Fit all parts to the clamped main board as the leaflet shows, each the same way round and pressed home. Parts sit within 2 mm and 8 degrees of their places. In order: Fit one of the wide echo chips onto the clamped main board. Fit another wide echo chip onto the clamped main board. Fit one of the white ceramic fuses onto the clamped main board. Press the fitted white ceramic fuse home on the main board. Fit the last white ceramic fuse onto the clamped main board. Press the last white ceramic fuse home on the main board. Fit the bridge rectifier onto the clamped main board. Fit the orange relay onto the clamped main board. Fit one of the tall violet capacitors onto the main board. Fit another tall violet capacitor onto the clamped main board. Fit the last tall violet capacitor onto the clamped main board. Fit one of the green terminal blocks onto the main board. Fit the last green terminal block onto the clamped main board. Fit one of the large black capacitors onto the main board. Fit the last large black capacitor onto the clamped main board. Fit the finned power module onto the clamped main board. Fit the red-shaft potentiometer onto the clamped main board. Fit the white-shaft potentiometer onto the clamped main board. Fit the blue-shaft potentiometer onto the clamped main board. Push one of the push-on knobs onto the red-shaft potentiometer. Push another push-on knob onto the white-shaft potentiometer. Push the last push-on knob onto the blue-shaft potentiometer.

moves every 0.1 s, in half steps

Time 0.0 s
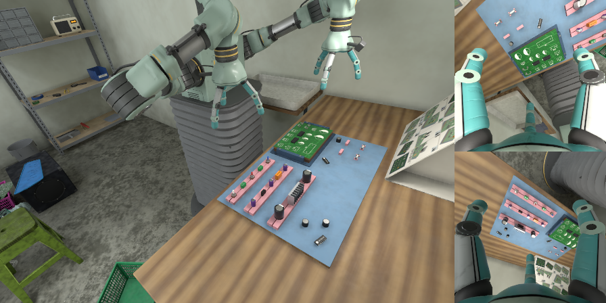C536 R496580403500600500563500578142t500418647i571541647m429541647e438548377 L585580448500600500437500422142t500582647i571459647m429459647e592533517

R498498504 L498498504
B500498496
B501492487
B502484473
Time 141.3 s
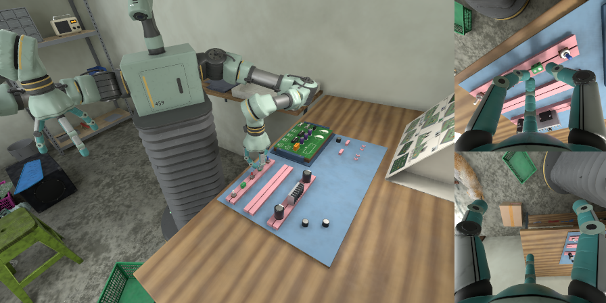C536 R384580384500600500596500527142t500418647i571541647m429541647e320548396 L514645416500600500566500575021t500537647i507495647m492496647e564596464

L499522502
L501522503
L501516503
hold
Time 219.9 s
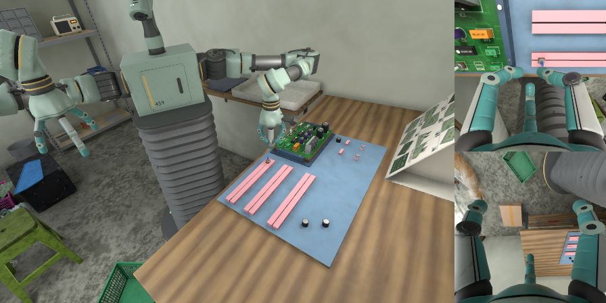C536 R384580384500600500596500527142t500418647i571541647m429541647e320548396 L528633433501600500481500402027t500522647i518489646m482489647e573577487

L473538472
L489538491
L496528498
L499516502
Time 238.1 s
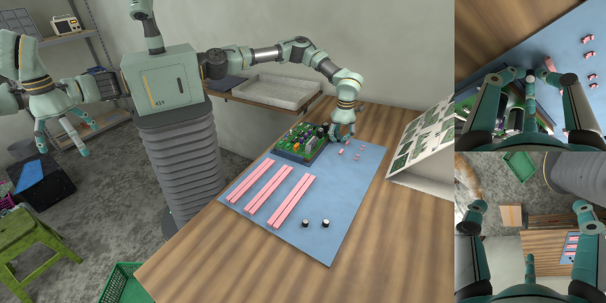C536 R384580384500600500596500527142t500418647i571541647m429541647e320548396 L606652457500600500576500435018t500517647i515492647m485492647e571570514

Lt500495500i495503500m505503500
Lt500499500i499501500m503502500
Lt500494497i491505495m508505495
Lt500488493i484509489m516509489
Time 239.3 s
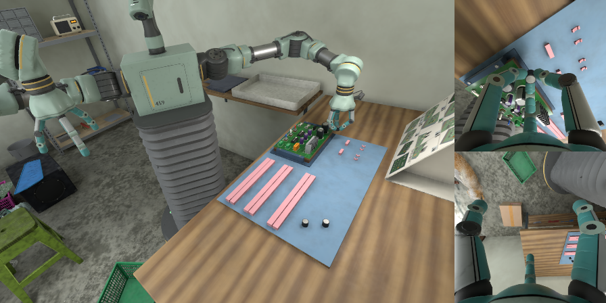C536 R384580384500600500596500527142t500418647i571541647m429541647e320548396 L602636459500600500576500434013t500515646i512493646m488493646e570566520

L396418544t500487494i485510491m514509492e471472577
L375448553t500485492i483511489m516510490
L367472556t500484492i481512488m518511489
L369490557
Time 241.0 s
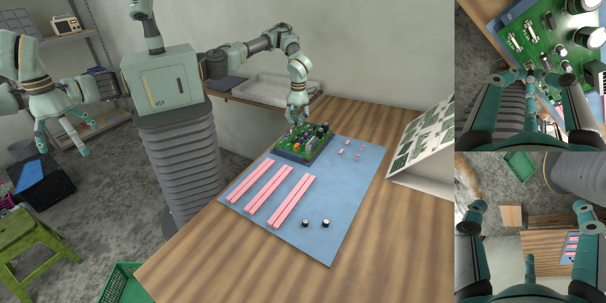C536 R384580384500600500596500527142t500418647i571541647m429541647e320548396 L563636475500600500576500435013t500515646i512493646m488493646e558559543

hold
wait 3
L499500502502500501500
L499504502503500499500i488510492m512509493
L499506502
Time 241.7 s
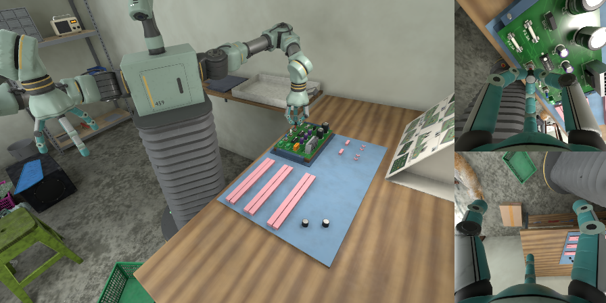C536 R384580384500600500596500527142t500418647i571541647m429541647e320548396 L563636475500600501576501435013t500515646i512493646m488493646e559560543

L499506502
L499504502
L497504501
L497506501
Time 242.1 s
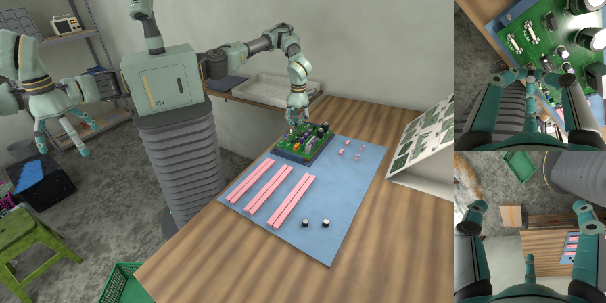C536 R384580384500600500596500527142t500418647i571541647m429541647e320548396 L563638475500600501576501435013t500515646i513494646m488493646e559560543

L497506501
hold
Lt500487494i486510492
hold
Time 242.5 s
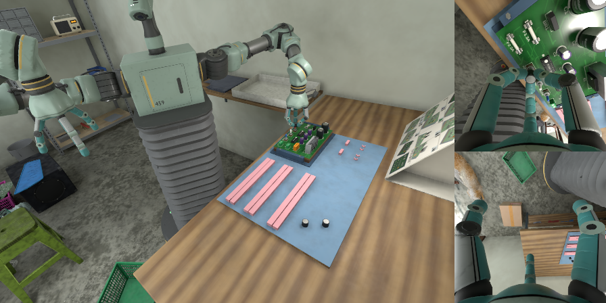C536 R384580384500600500596500527142t500418647i571541647m429541647e320548396 L563638475500600501576501435013t500515646i513493646m488493646e559560542

hold
L499504502
L499510502
L499516502
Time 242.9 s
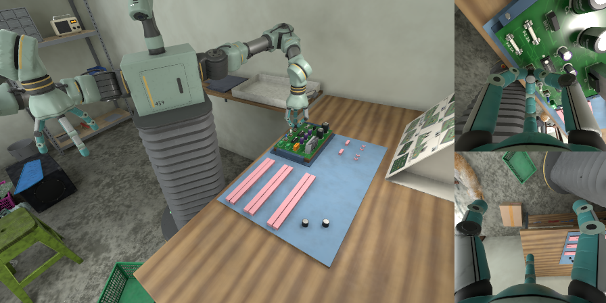C536 R384580384500600500596500527142t500418647i571541647m429541647e320548396 L563640475500600501576501434013t500515646i513493646m488493646e559560542

L499518502
L499518502
L499518502t500486493i486511490m513510492
Lt500485492i484512489m515511491
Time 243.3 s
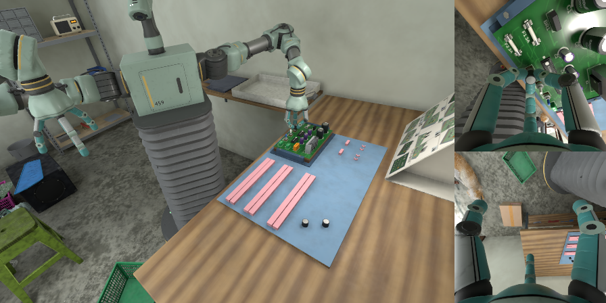C536 R383580384500600500596500527142t500418647i571541647m429541647e320548396 L563641475500600501576500435012t500515646i512493646m488493646e559560542

Lt500483491i482513488m516512490
Lt500484492i480511488m519511488
hold
Lt500485492
hold
L499510502t500492497i490506495m510506495
L499504502t500500501i499500500m500501500
L499500502t500502500i501499500m499499500
L498496504t500503500i502499500m498499500
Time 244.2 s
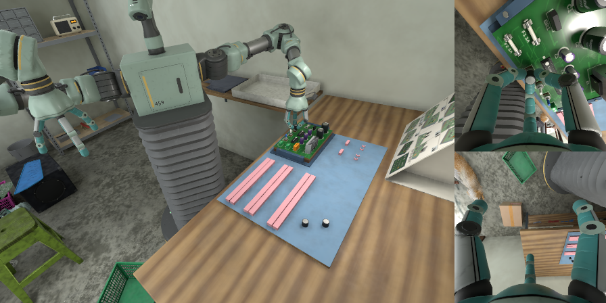C536 R384580384500600500596500527142t500418647i571541647m429541647e320548396 L563642475500600501576500435015t500516647i513491646m488492646e560560541

L499494502t500503500i503499500m497499500
L498492504t500506500i505498500m494497500
L499486502i505498500m494497500
L498478504t500503500
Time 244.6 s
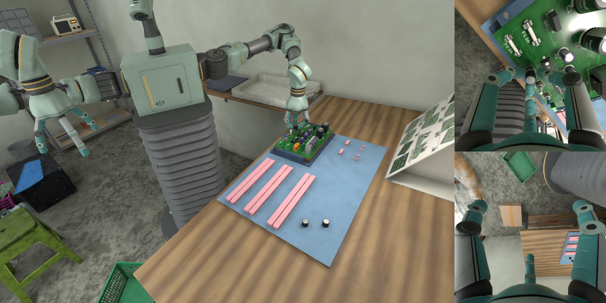C536 R384580384500600500596500527142t500418647i571541647m429541647e320548396 L563641475500600501576501434026t500522646i517489646m483489646e559560542

L497466492m497499501
L493452475
L487448443
L482452406
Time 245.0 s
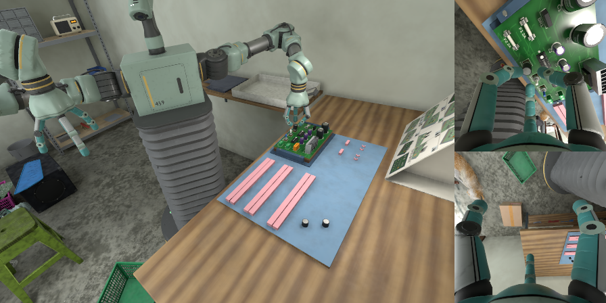C536 R384580384500600500596500527142t500418647i571541647m429541647e320548396 L563635472500600501576501435030t500523646i519489646m480488647e560560540

L477466376
L475480356i501500500
L471490348
L469496347
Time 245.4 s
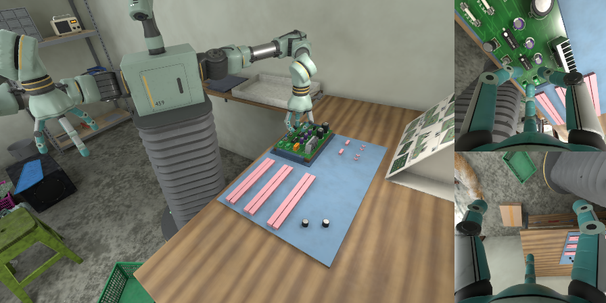C536 R384580384500600500596500527142t500418647i571541647m429541647e320548396 L559631450500600501576501434030t500523646i520489646m480488647e570567519

L469496347e529552335
L469496347e514540333
L470496345
L470496345498500499500
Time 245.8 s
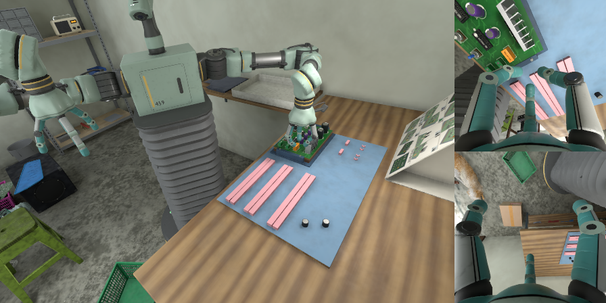C536 R384580384500600500596500527142t500418647i571541647m429541647e320548396 L555630425500600502576501435030t500523646i520489646m480488647e573574492

L470498345
L469498347
L471498348
L471496348
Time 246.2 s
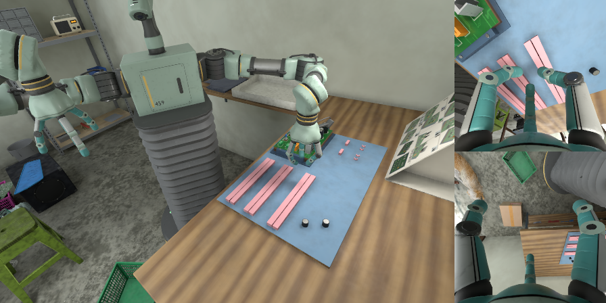C536 R384580384500600500596500527142t500418647i571541647m429541647e320548396 L550631399499600501576501435030t500523646i520489646m480488647e569577466

L471496348
L469500347
L472506352
L474518362496500498500
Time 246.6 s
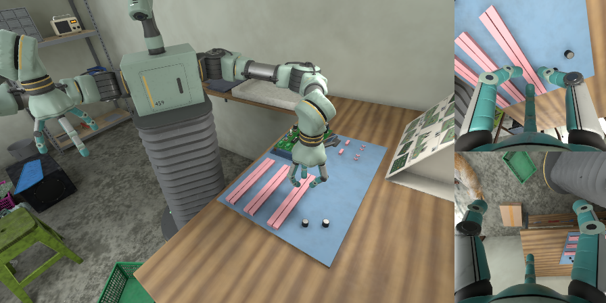C536 R384580384500600500596500527142t500418647i571541647m429541647e320548396 L545631373499600502576502435030t500523646i520489646m480488647e557577442

L479534383
L484552413
L490562446
L497564475
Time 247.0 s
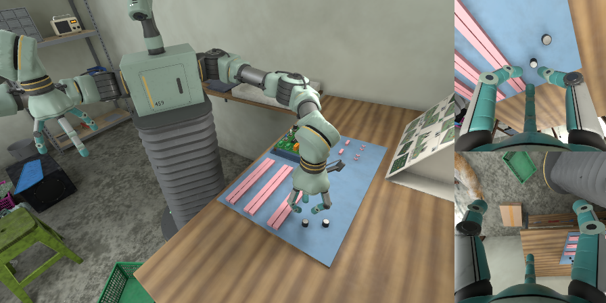C536 R383580384500600500596500527142t500418647i571541647m429541647e320548396 L542638357499600501576501435030t500523646i520489646m480488647e544579427

L501552492
L502538501
L501522503
hold
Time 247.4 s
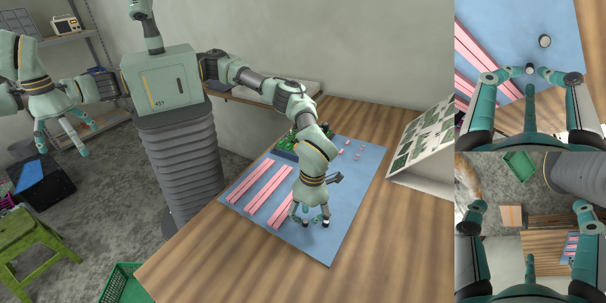C536 R384580384500600500596500527142t500418647i571541647m429541647e320548396 L542646355500600500576500435030t500523646i520489646m480488647e542583426

hold
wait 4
L500498504
hold
hold
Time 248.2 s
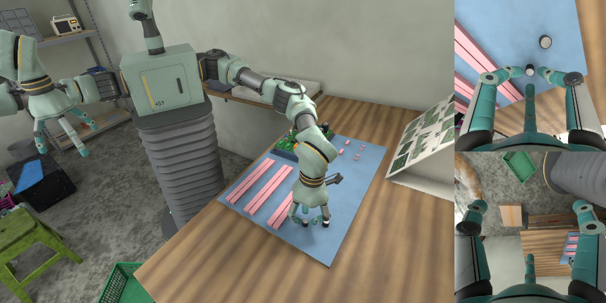C536 R384580384500600500596500527142t500418647i571541647m429541647e320548396 L542647355500600500576500435030t500523646i520489646m480488647e542584426

hold
L500504504
L500512504
L500522504
L500528504
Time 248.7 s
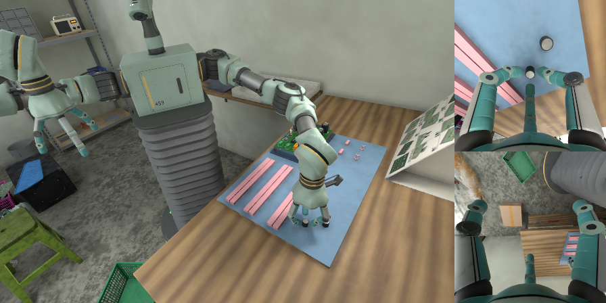C536 R384580384500600500596500527142t500418647i571541647m429541647e320548396 L542649355500600500576500435030t500523646i520489646m480488647e542585426

L500526504
L500518504
L500508504
hold
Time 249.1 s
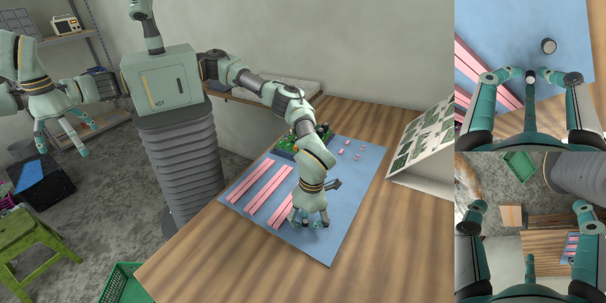C536 R384580384500600500596500527142t500418647i571541647m429541647e320548396 L542652356500600500576500435030t500523646i520489646m480488647e542587426

hold
hold
Lt500496500i497501500m504502500
Li496502500m504503500
Lt500496500m505503500
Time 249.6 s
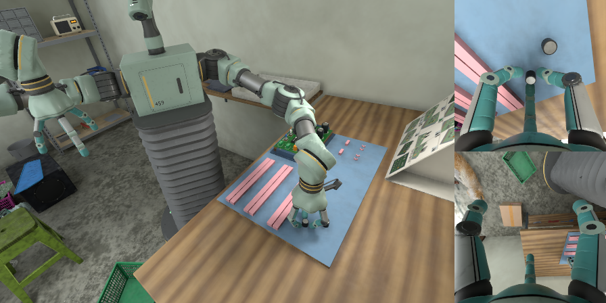C536 R384580384500600500596500527142t500418647i571541647m429541647e320548396 L542652356500600500576500435025t500520646i518489646m482490647e542587427

Lt500496500i496502500m505503500
Lt500496500i496502500m505503500
Lt500496500i496502500m505503499
Lt500501500i496502500m501501499
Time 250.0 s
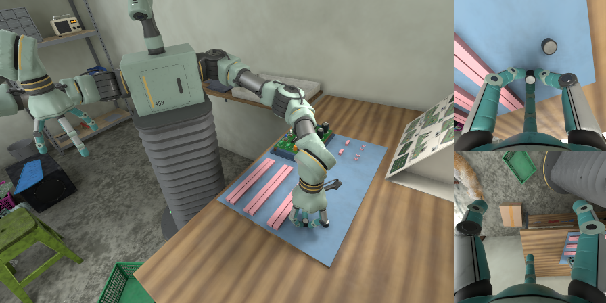C536 R384580384500600500596500527142t500418647i571541647m429541647e320548396 L542652356500600500576500435016t500516647i514492647m487492647e542587427

Lt500499500i499501500m502502499
Lt500493497i492505496m510506495
L499498502t500486493i486508491m517509490
L499496502t500488494m515509491
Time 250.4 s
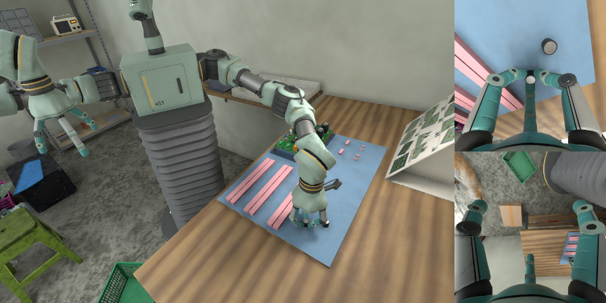C536 R384580384500600500596500527142t500418647i571541647m429541647e320548396 L542652356500600500576500435013t500515646i513493646m488493646e542587427

L499488502
L498474504i488507493m514509492
L500450506
L502426512
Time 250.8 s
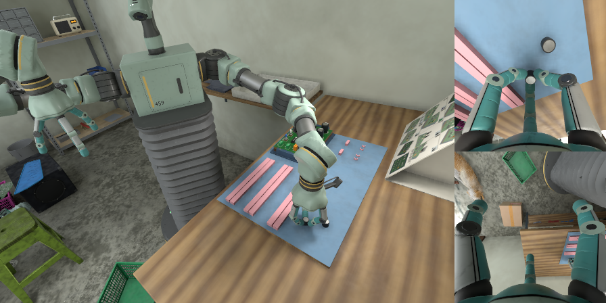C536 R384580384500600500596500527142t500418647i571541647m429541647e320548396 L542649356500600500576500435013t500515646i513493646m488493646e542585427

L502404531
L505392556500498500500
L511402591500496500500
L516422621502494501500t500487494i486508492m516510491
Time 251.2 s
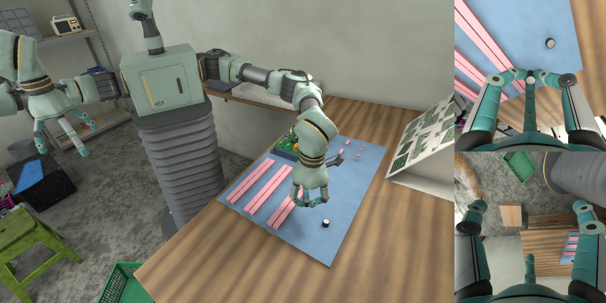C536 R383580384500600500596500527142t500418647i571541647m429541647e320548396 L543634363500600499576499435013t500515646i513493646m488493646e551577434

L518452641502494501500t500486493i484509490m517512489e581490613
L520474653502494501500t500484492i482510489m519513488
L518490656502494501500m519513487
L520496657501492503500
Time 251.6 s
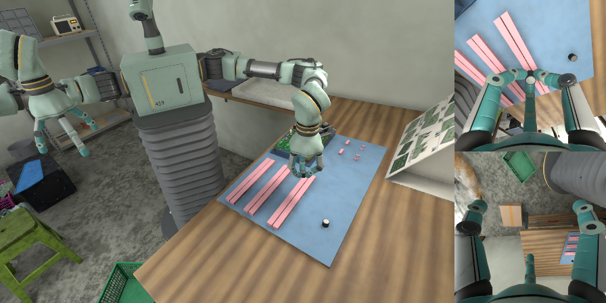C536 R384580384500600500596500527142t500418647i571541647m429541647e320548396 L546628386501600499578499438012t500515646i512493646m488493646e564576454

L518498656501492503500
L518498656501492503500
L517498658502494501500
L517498658502494501500
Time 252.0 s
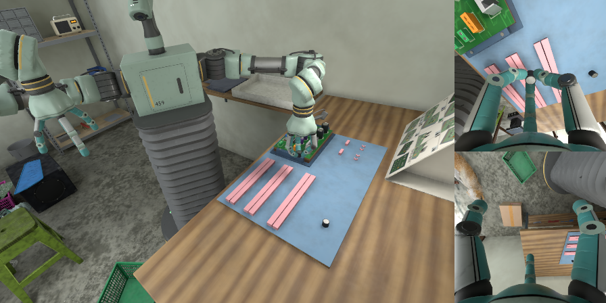C536 R384580384500600500596500527142t500418647i571541647m429541647e320548396 L550628411500600499581500441012t500514646i512493646m488493646e572575478

L518498656502494501500
L518496656502492501500
L518498656502492501500t500489495i488506493m513510492
L517498654502492501500
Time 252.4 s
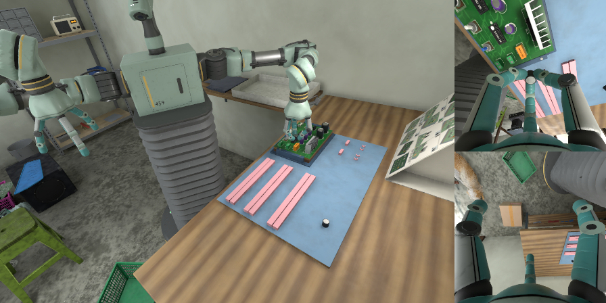C536 R384580384500600500596500527142t500418647i571541647m429541647e320548396 L553628437500600500583500445013t500515646i512493646m488493646e573571505

L516498647
L514502635500494500500
L512508619500494500500
L509516599e456470592
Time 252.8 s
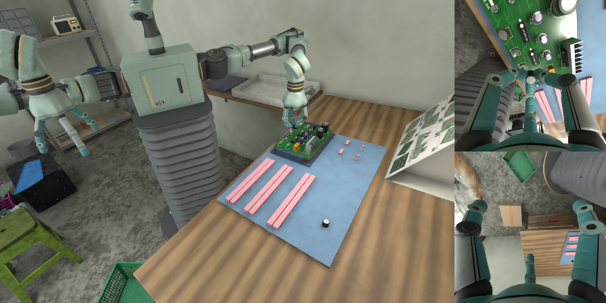C536 R384580384500600500596500527142t500418647i571541647m429541647e320548396 L556628460500600500585500448013t500515646i512493646m488493646e566563529

L506528565e471486560
L502536533
L500536511
L498526504
